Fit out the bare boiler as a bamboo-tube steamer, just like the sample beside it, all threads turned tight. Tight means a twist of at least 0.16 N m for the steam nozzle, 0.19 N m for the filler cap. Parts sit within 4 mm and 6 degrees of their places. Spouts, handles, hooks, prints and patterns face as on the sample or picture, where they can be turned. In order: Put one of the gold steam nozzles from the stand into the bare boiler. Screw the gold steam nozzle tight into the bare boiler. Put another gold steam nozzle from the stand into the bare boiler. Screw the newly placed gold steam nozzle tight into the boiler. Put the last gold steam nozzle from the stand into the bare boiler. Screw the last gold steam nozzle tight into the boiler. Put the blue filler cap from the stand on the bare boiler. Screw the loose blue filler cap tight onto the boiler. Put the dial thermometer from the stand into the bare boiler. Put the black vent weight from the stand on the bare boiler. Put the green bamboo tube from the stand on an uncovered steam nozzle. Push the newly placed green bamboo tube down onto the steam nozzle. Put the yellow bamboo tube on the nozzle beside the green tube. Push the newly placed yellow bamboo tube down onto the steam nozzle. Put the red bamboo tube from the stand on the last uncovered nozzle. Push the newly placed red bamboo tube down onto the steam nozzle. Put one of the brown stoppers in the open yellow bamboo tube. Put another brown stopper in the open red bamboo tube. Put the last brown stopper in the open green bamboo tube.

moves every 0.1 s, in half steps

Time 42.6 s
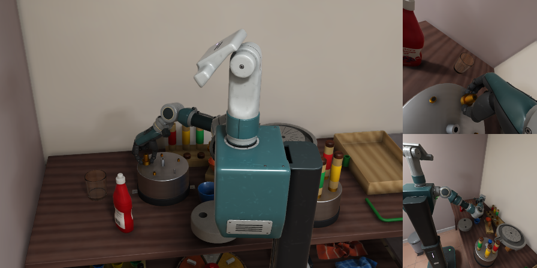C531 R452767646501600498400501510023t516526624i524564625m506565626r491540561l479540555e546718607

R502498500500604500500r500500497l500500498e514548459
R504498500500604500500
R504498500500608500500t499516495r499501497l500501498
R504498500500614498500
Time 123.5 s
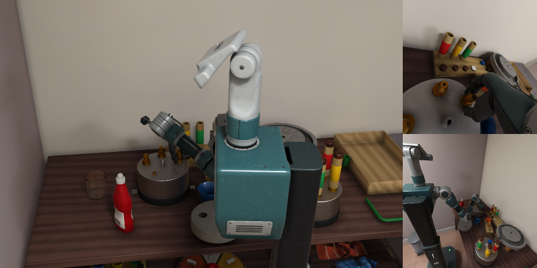C531 R482767650500600498561502579025t511525624i524565625m506564624r490542556l478542551e530744583

R500500500500496500500t502499500i500503500m500502500
R500498500500466498500t502499500i500503500m500503500
R500498500500432498500t502496500i500506500m500506500r500500501l500499501e574488501
R502496498500406500500t503495500m500506501r500498503
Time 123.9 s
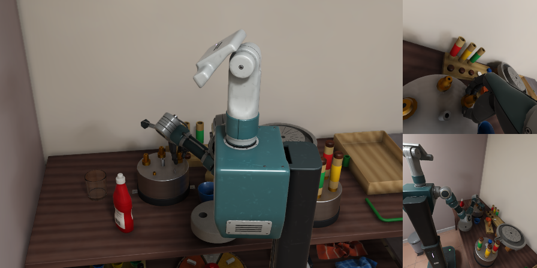C531 R482767651501600498535502594034t513521624i524571625m506569624r490542557l478541552e536744583

R502496496500396502500t503496500m501505501r500499506l501497504
R500498496500392502500t502499500m501503501l501498506e606462503
R500498498500392502500i500501500r500500503l500500504
R498498500500390502500t500501500m500501500r500500502l500500503
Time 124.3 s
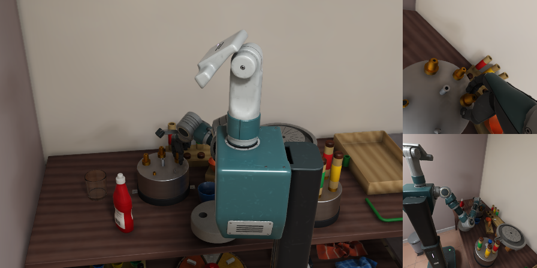C531 R483767651502600498463503593039t515519624i524573625m507573625r490540562l478540557e557736584

R498496500500390502500r500500502
R498496498502390502500l501499502
R500496498500392504500r500500502
R498498498500392502500r500500502l500500501e504442552
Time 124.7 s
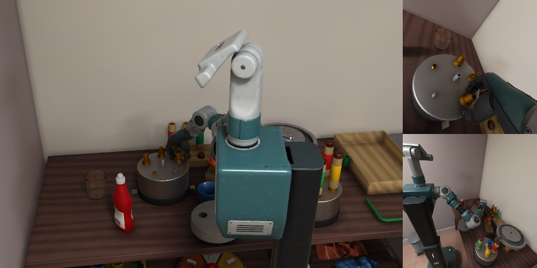C531 R483767651501600498410502543039t515520624i524573625m506573625r490540565l479539559e569722591

R498498498500392502500
R496498498500392502500
R498498498500394502500t500503500i500498500m500497500
R498498496500402502500t500505500i500496500m500495500
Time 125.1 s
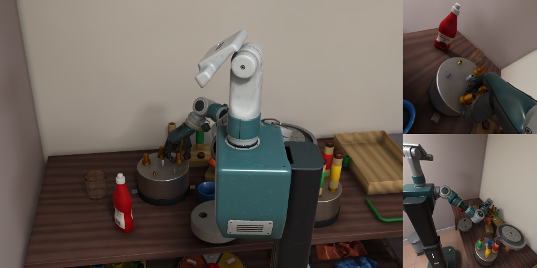C531 R483767651501600498404500471036t516521624i524573625m506572625r490540566l478539559e562715602

R498498496500418500500m500495500
R498496496500450500500t499505500i500496500m500495500
R500496498500480500500t499504500i500496500m500495500
Rt499500500i500496500m500495500
